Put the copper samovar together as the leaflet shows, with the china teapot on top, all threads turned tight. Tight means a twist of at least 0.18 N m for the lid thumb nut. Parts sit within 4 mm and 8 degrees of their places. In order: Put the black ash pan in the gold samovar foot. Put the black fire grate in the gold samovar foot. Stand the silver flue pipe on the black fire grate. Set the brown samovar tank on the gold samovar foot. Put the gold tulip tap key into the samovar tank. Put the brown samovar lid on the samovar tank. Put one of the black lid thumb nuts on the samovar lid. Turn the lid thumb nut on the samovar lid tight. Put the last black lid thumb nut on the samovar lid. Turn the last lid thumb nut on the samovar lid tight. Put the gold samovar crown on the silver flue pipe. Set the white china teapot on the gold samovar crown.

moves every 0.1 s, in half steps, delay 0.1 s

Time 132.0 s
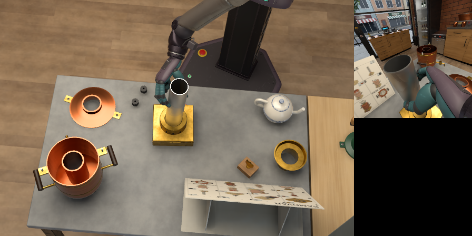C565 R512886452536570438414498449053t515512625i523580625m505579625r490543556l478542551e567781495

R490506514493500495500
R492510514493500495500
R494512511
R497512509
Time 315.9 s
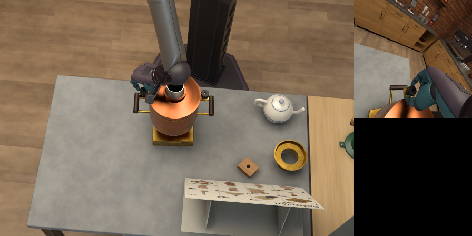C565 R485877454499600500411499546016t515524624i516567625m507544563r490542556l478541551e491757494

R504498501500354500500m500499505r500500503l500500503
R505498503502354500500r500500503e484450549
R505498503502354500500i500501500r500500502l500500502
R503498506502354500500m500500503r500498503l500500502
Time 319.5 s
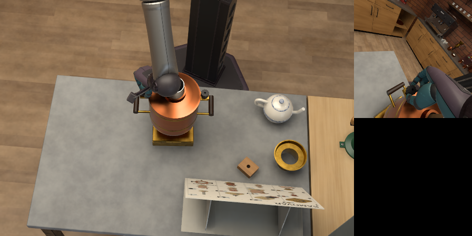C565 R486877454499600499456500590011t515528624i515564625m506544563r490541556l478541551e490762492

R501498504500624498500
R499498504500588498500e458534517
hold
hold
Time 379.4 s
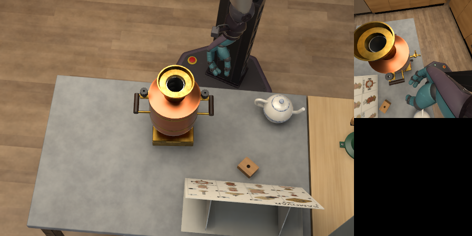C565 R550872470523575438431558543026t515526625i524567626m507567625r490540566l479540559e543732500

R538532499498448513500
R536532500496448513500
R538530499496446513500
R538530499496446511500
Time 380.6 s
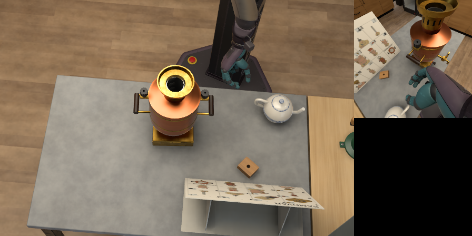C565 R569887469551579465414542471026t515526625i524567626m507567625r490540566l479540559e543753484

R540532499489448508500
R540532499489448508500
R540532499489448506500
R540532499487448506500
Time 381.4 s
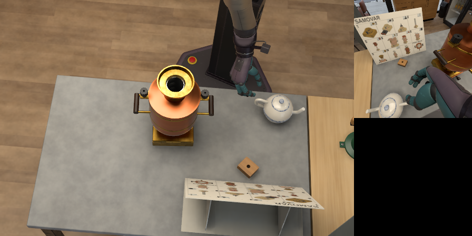C565 R581897469557581486440530426026t515526625i524567626m507567625r490540566l479540559e546767477

R540532497484448503500
R540532499484448503500
R540532499482448503500
R540530499482448501500
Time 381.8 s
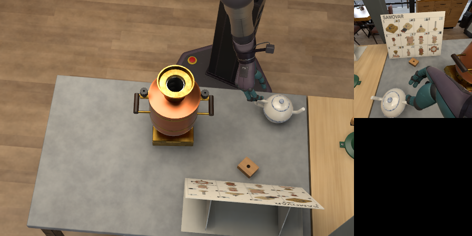C565 R588902469558581496463522410026t515526625i524567626m507567625r490540566l479540559e549773474

R538530499482448501500
R538530497482450501500
R536530500480450499500
R536530500480450499500
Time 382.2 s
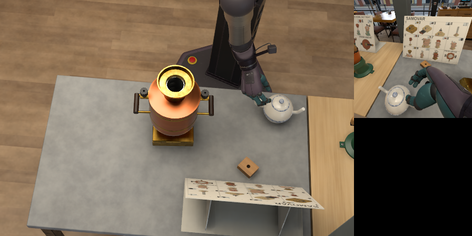C565 R594907468558582504489513402026t515526625i524567626m507567625r490540566l479540559e550780473

R537538502481454497500e519550491
R535546504484458499500
R531552505487472498500
R525550504
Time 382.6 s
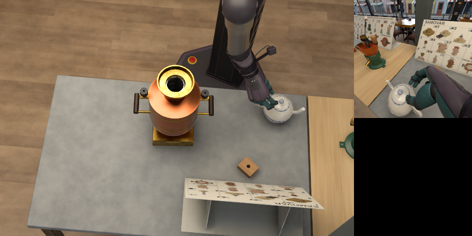C565 R600913468556582510514503401026t515526625i524567626m507567625r490540566l479540559e553787471

R515536504
hold
hold
hold
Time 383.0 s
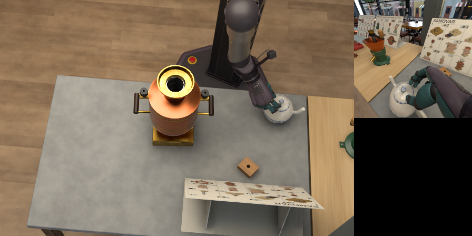C565 R603919469556582512520500402026t515526625i524567626m507567625r490540566l479540559e555794471

hold
Ri500501500
Rt500493501i500510500m500504501r500500501
Rt499473501i500531498m500519501r499501515l501498505
Rt500452492i499549489m499538496r497524542l499505528
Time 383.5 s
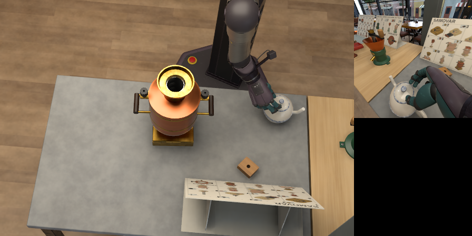C565 R603919469556582512520500402034t515523625i524573626m507570626r490540566l479539560e555794471

Rt499449483i497545485m498551486r496565545l494539545
Rt499463481i497533483m497544482r498582524l490579524
Rt498482487r500562501l491576499
Rt501494493
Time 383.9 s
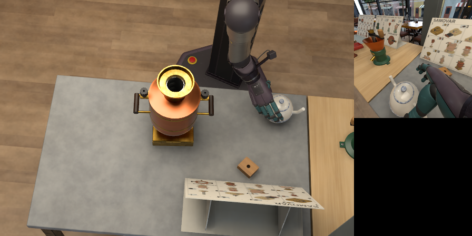C565 R603919469556582512520500402096t514467610i521625610m504624612r486609614l472595604e555794471

Rm500503498r501514493l500514489
R501502504t502503503i500496504m500496504r500503499
R507520505500498500500t500503502i500499501m500499500
R513540506t500510507i500494503m500497501l501500500
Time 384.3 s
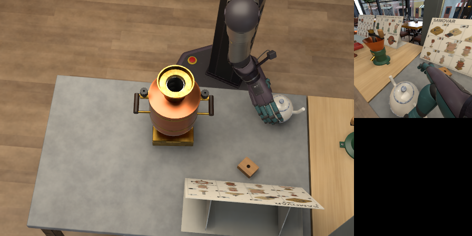C565 R603919469556582512520500402096t515466608i521628609m504628610r487628607l470622588e555794471

R519558507t500502502i500499501m500500501r500499501
R524564508t500508506i500494504m500496503
R524562508t500497499i500500501m500498503
R519556507t500504503i500498502m500498501
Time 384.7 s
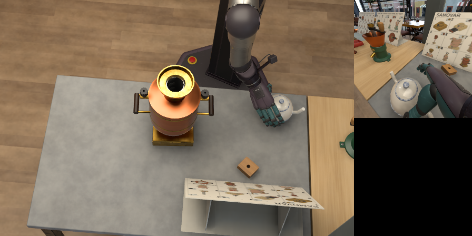C565 R606928469556582512521500402096t515472613i521623612m504626612r487626609l470622588e556802471

R516548507t500513507i500494503m500496501
R511538506t500497498i500501499m500501500
R509526505t500493496m500501500
hold
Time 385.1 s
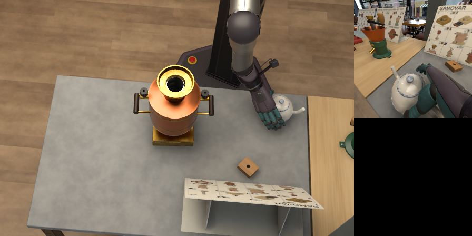C565 R609935470556582512521500402096t515475615i521621613m504624613r487626609l470622588e558810472

hold
hold
hold
Rt500504503i500496504m500495505r500495505l501495505
Rt500511507i500490508m500489509r500489509l501489510
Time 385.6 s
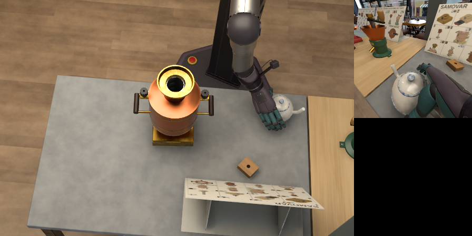C565 R609937470556582512521500402096t515469612i521624612m504624613r487625610l471621589e559812472

Rt500512507i500489508m500488508r500488509
Rt500509505i500487508m500487508r500486508l501490508
Ri500488507m500487505r500486505l501489508
R498498502t500496499i500489506m500488504r500487503l500490507
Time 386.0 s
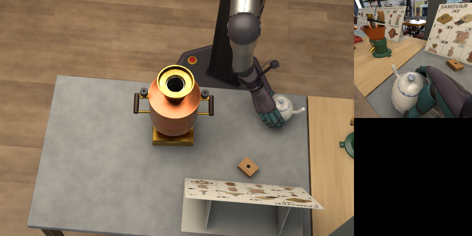C565 R609937470556582512521500402096t515480619i521611621m504611623r487611620l472609599e559812472

Rt500488493i500493502m500488501r500490501l500491505
Rt500502500i500496501m500501500r500499500l500499501
Rt501523506i500490502m500498500r500502500
Rt502542510i499481503m500494501
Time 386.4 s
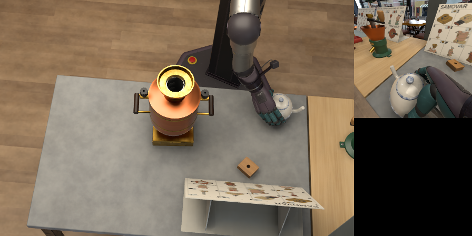C565 R609936470556582512521500402096t515475616i521603625m504602625r487601621l472598605e559812472

Rt502541508i499475504m500488501
Rt501536508i498470505m500485501
Ri498467505m501482501r500494501
Rt501534509
hold
Rt501534509r501498501
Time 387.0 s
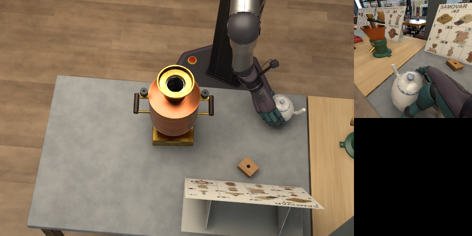C565 R609936470556582512521500402096t515481616i522609623m504607625r487602621l472601604e559811472

hold
R498498502
Ri498467505r501494501
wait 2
Rt502529510i498472505m500485501r501495501
Rt501511507i499488504m500494501r500498500l500501500
Rt500499500i500501500m500501500r500501500
Rt499498497i500503498m500503498r500504500l500502499
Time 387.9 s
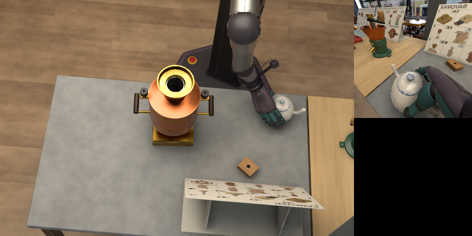C565 R609936470556582512521500402096t515480617i522609623m504607625r487602622l472601604e559811472

Ri500505497m500505497r500505499l500503498
Rt499495496i499512491m500517488r500512494l500513491
Rt500490494i499515489r500520488l499516487
Rt500486492i499510492l499515488
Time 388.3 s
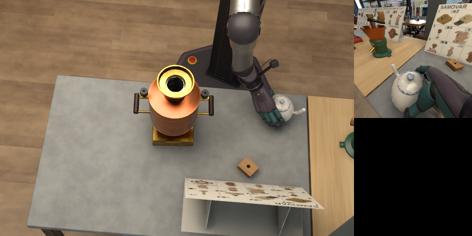C565 R609936470556582512521500402096t514475612i522618617m504619618r487611618l472608600e558811472

Rt501491495r500510493
Rr500503497l499504496
Rt501502503l499504496
Rm500499500
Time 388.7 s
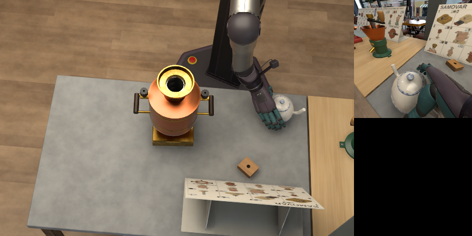C565 R609936470556582512521500402096t515464607i521625611m504626612r487625609l471619591e558811472

Rt500503503
Rt500502502
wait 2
R496486501
R490468500
R483450497
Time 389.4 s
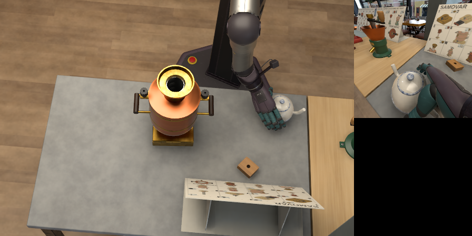C565 R609936470556582512521500402096t515468611i521625611m504625612r487625609l470622588e558811472

R479440498
R477436498
R477436498
R480440499
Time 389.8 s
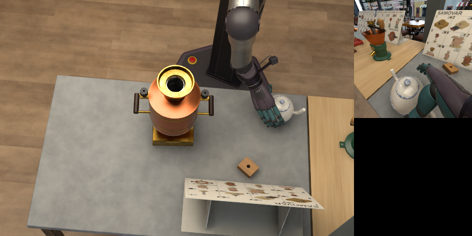C565 R606928469556582512521500402096t515468611i521625611m504625612r487625609l470622588e556803471

R482448499
R488462500
hold
hold
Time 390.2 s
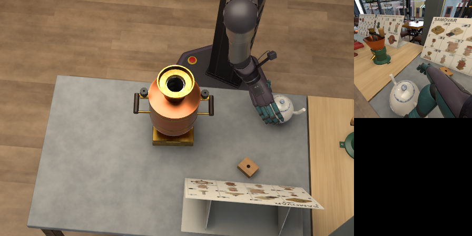C565 R603920469556582512521500402096t515468611i521625611m504625612r487625609l470622588e554795471

hold
R498498502
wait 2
R505516503
R513536504
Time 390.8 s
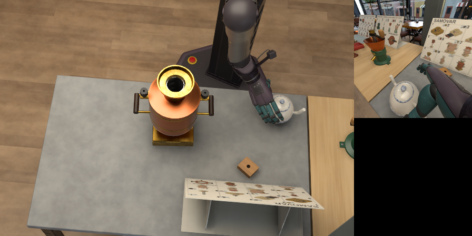C565 R603919469556582512521500402096t515468611i521625611m504625612r487625609l470622588e553794471

R521556506498500498500
R525566506498502498500e525572502
R523566506
R521560506
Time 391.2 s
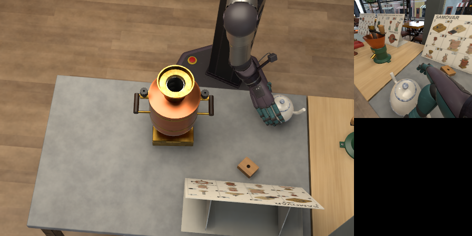C565 R606926469556582512521500402096t515468611i521625611m504625612r487625609l470622588e555801471

R517550505
R513542506
R509528505
hold
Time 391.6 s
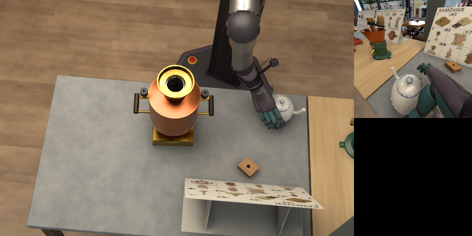C565 R609934470557582511520499402096t515468611i521625611m504625612r487625609l470622588e558810472

R502506502
hold
hold
hold
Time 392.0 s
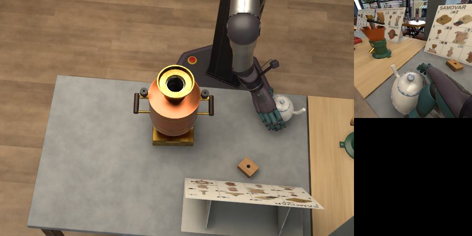C565 R609936470556582511520499402096t515468611i521625611m504625612r487625609l470622588e558812472

Rt500502502i500497503m500497503r500497503l501496504
Rt500509507i500489509m500489509r500489509l501489510
Rt500512508i500488509m500488509r500488509l501489510
Ri500486509m500487508r500487508l501490508
Rt500506503i500485507m500487506r500486505l501489507
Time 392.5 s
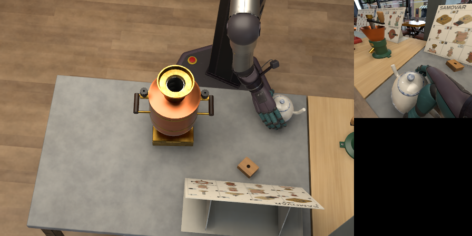C565 R609936470556582511520499402096t515475617i521616618m504617620r487617616l471613596e559812472

Rt500503501i500485504m500488503r500487503l500490506
Rt500504502i500499501m500488502r500490502l500491505
Rt500505502m500495500r500493501
Rt500502500i500493501m500499500r500494500l500496503
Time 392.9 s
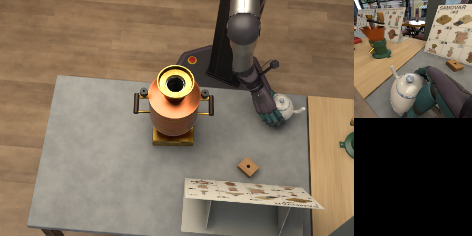C565 R609936470556582511520499402096t515481620i521604624m504602625r487601621l472601604e558812472

Rt500522505i500480504m501493501
Rt500540504i499473503m501487501
Rt501550502i499472502m500484500r501493501
Rr501492501
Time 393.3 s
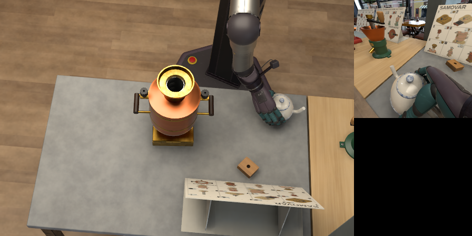C565 R609936470556582511520499402096t516484621i521603625m504602625r487597621l472597606e558812472

Rt498546501i499469503m501482500r501491501
Ri499468503m501481500
Rt495544500
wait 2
R500478502t494544500
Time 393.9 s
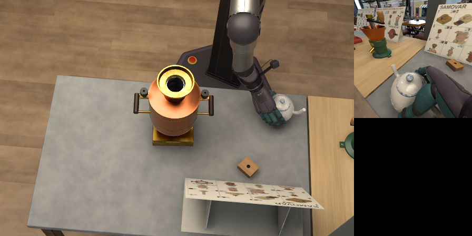C565 R609936470556582512520500402096t518487623i521605624m503604625r487598621l472596606e559812472

R500456500498502500500
R496432499498508500500
R489418496498516500500
R480406491500526500500
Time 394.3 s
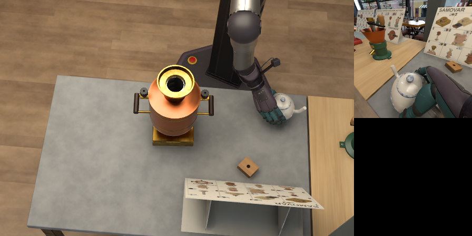C565 R609932470556582511519499402096t515487622i521605624m503604625r487598621l472596606e558808471

R476402488500534498500t496543501m502479501
R471398485500540498500
R469400483500544500500e484414503
R468400481500548500500e487418506
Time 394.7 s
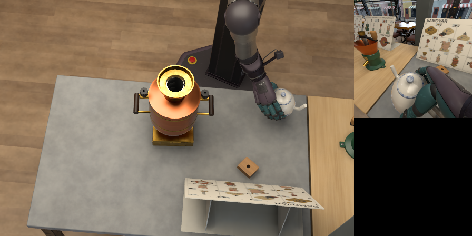C565 R606918467557582502504499400096t513487622i522604624m504604625r487598621l472596606e555796471

R466402482500548500500t500543501m501480500e495418509
R469402483500550500500e492418512
R469402483500548500500e495416515
R469402483500550500500t501542501
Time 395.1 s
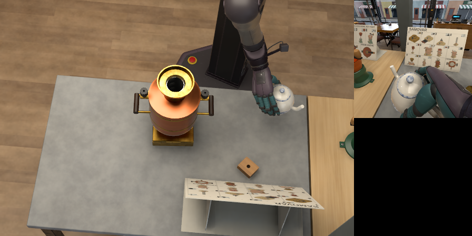C565 R601901463555582485475499403096t513487622i522605624m504605625r487599621l472596606e553780472

R468404481500548500500
R468404481500550500500
R470404481500548500500
R470402481500548500500
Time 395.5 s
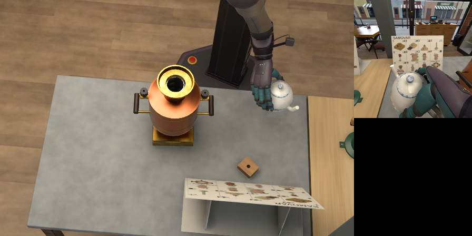C565 R597889459550582473454499411096t515487622i522605624m504604625r487598621l472596606e552770475

R471402483500548500500
R470402481500550500500t500541501i498467503m500479500
R470402481498550500500
R470402481498550500500
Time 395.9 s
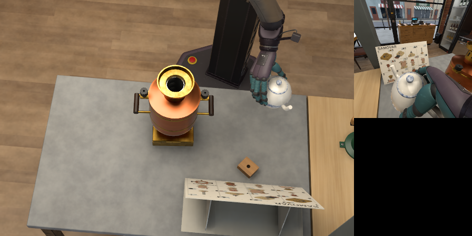C565 R592874456542582461433499426096t515487622i522605624m504604625r487599621l472596606e553755480

R472402480498548500500
R472402480500548500500
R472404479500548498500t498539501i499466503r502489501
R470406479500548498500
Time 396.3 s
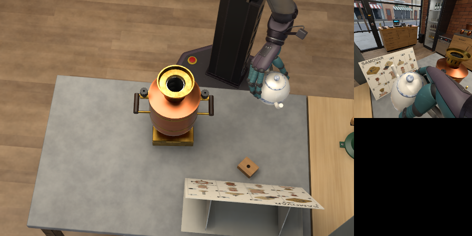C565 R587860452530582451416499446096t516487623i521605624m503604625r487599621l472596606e555741489

R466412482500550498500
R458422483500550500500
R450432482500550500500t496539501
R442444482500548500500
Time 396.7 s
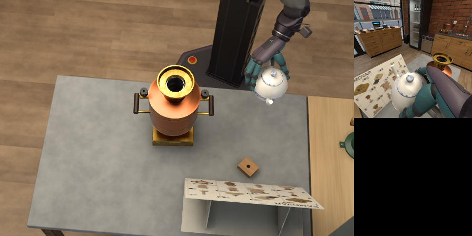C565 R582847448517582445405499469096t516487623i521605624m503604625r487598621l472596606e556731498

R436452483500548500500
R428464484500548500500t496538501m502478500
R422472485500550500500
R414482486500550500500
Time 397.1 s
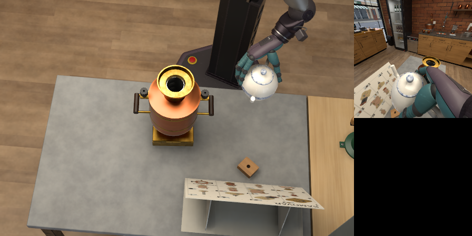C565 R572839444503582443400499494096t516487623i521605624m503604625r487599621l472596606e554727503

R410488487498550500500e472512493
R407494490498550500500e470516489
R406496494500550500500
R406498498500550500500
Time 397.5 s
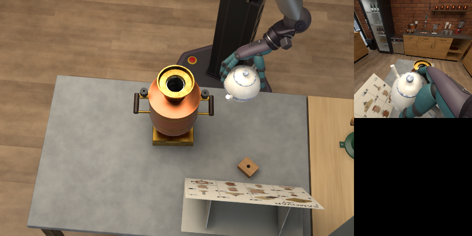C565 R558837442487582444402499521096t516487623i521605624m504604625r487599621l472596606e551728502

R407496504500548500500
R408496510498548500500
R411496515498548500500
R413496523500550500500
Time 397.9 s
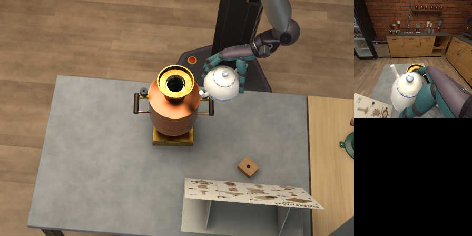C565 R544837441474582449411499545096t516487623i521605624m504604625r487599621l472596606e547730501

R414496529500550500500i498465503m501477501r503488502
R413498535500550500500
R414498541500550500500
R418500543500548500500r502490501
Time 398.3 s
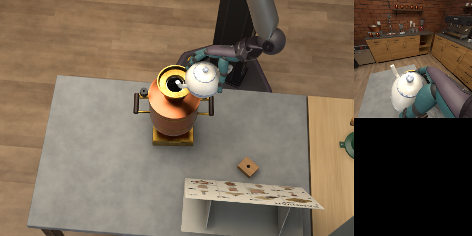C565 R530837445461582457425499567096t516487623i521605624m504604625r487599622l472596606e543732501

R424502542500544500500
R434506538500538500500
R446510530498530500500
R461516523500522500500
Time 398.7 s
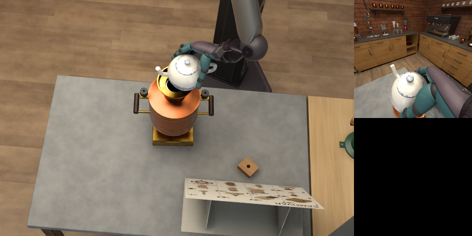C565 R518838451452582468444499583096t516487623i521605624m504605625r487599622l472596606e538733501

R474520517500514500500
R486526511
R493528507500504500500
R497522505
